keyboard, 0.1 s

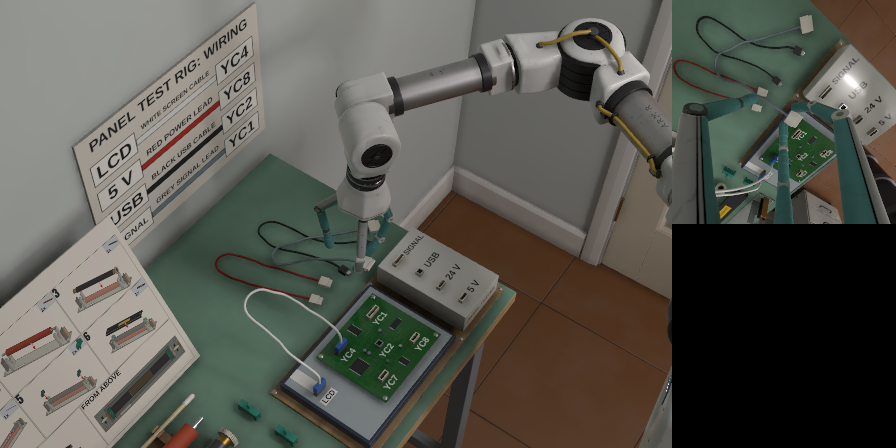R 40 1335 1015, -4 100 2, 87 5 -49, 48, tips 0 -51 199, 18 9 202, -18 9 202. Base. Camera 1437, 0 78 63, 100 0 0

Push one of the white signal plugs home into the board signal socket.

> d4 f3 s13 e2 l1 x15
